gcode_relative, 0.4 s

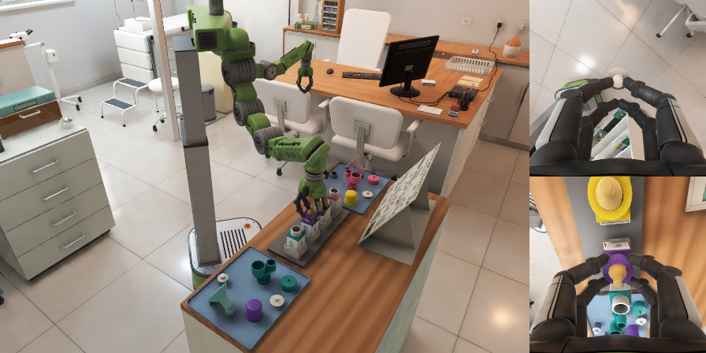R 228 -706 123, 0 1 -100, 61 -79 -1, 23, tips 20 -18 145, 18 20 146, -18 19 145, -18 -18 145. L 588 450 122, 0 0 -100, 97 -26 0, 10, tips 19 13 146, 18 -13 146, -18 -4 146, -18 7 146. Base. Camera -158 -1679 952, 19 82 -55, 97 -23 -1

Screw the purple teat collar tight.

T1 G91 G1 X-0.1 Y-0.5 Z-1.0 A-0.4 B-0.1 C-42.2 S7.6
T2 G91 G1 X0.0 Y0.0 Z0.0 A0.0 B0.0 C0.0 S0.0
